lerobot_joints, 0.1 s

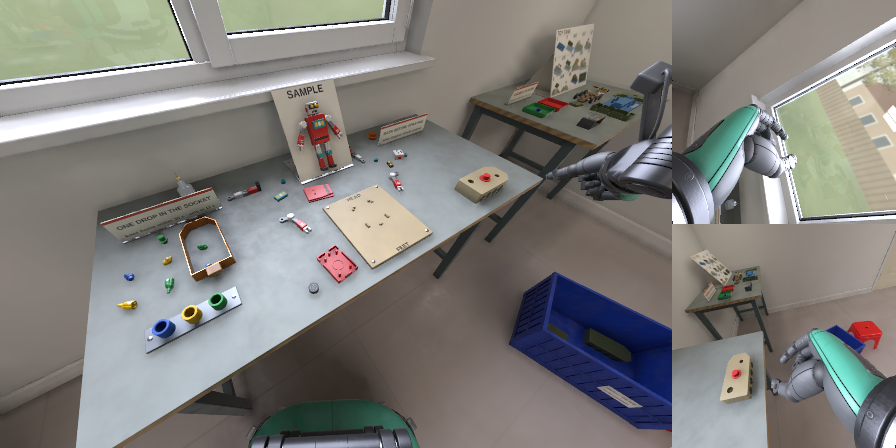R joints 45 99 -36 126 39 -74 145, 526 -469 194, 69 4 -72, 5 -100 0, 16, tips 15 25 124, 15 69 126, 7 43 74, -10 40 66, -21 39 60. L joints 44 132 24 136 -108 102 6, 373 365 572, 94 33 3, 32 -93 19, 15, tips 15 -26 124, 15 -68 126, 7 -43 74, -10 -40 66, -21 -39 60. Torso joints 168. Base. Head -2 36. Camera 183 -4 457, 66 -3 -75, -4 -100 1
{"right_j1.pos": 44.7, "right_j2.pos": 98.7, "right_j3.pos": -35.6, "right_j4.pos": 125.6, "right_j5.pos": 38.9, "right_j6.pos": -73.6, "right_j7.pos": 145.0, "right_grip.pos": 16, "right_thumb_x.pos": 15.0, "right_thumb_y.pos": 25.3, "right_thumb_z.pos": 124.4, "right_index_x.pos": 15.3, "right_index_y.pos": 68.7, "right_index_z.pos": 125.7, "right_middle_x.pos": 6.8, "right_middle_y.pos": 43.1, "right_middle_z.pos": 73.9, "right_ring_x.pos": -10.0, "right_ring_y.pos": 39.9, "right_ring_z.pos": 65.8, "right_little_x.pos": -21.0, "right_little_y.pos": 39.3, "right_little_z.pos": 59.5, "left_j1.pos": 43.7, "left_j2.pos": 132.4, "left_j3.pos": 23.5, "left_j4.pos": 136.5, "left_j5.pos": -108.0, "left_j6.pos": 102.4, "left_j7.pos": 6.3, "left_grip.pos": 15, "left_thumb_x.pos": 14.9, "left_thumb_y.pos": -25.9, "left_thumb_z.pos": 124.4, "left_index_x.pos": 15.3, "left_index_y.pos": -67.6, "left_index_z.pos": 125.6, "left_middle_x.pos": 6.5, "left_middle_y.pos": -43.4, "left_middle_z.pos": 74.5, "left_ring_x.pos": -9.9, "left_ring_y.pos": -40.0, "left_ring_z.pos": 66.1, "left_little_x.pos": -21.4, "left_little_y.pos": -38.8, "left_little_z.pos": 59.8, "t1.pos": 168.3, "forward.pos": 0.0, "left.pos": 0.0, "turn_left.pos": 0.0, "pan.pos": -2.3, "tilt.pos": 36.0}

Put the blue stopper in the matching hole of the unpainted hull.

{"right_j1.pos": 44.7, "right_j2.pos": 98.6, "right_j3.pos": -35.5, "right_j4.pos": 125.5, "right_j5.pos": 38.9, "right_j6.pos": -73.7, "right_j7.pos": 144.9, "right_grip.pos": 16, "right_thumb_x.pos": 15.1, "right_thumb_y.pos": 25.0, "right_thumb_z.pos": 124.4, "right_index_x.pos": 15.3, "right_index_y.pos": 68.3, "right_index_z.pos": 125.7, "right_middle_x.pos": 6.7, "right_middle_y.pos": 43.0, "right_middle_z.pos": 73.5, "right_ring_x.pos": -10.1, "right_ring_y.pos": 39.9, "right_ring_z.pos": 65.5, "right_little_x.pos": -21.5, "right_little_y.pos": 39.4, "right_little_z.pos": 58.9, "left_j1.pos": 46.4, "left_j2.pos": 124.0, "left_j3.pos": 27.9, "left_j4.pos": 135.3, "left_j5.pos": -102.7, "left_j6.pos": 98.2, "left_j7.pos": 6.1, "left_grip.pos": 15, "left_thumb_x.pos": 15.5, "left_thumb_y.pos": -25.5, "left_thumb_z.pos": 125.0, "left_index_x.pos": 15.1, "left_index_y.pos": -68.0, "left_index_z.pos": 125.7, "left_middle_x.pos": 6.5, "left_middle_y.pos": -43.2, "left_middle_z.pos": 74.4, "left_ring_x.pos": -9.9, "left_ring_y.pos": -39.9, "left_ring_z.pos": 66.5, "left_little_x.pos": -21.1, "left_little_y.pos": -38.8, "left_little_z.pos": 60.0, "t1.pos": 167.9, "forward.pos": 0.0, "left.pos": 0.0, "turn_left.pos": 0.0, "pan.pos": -2.3, "tilt.pos": 36.0}
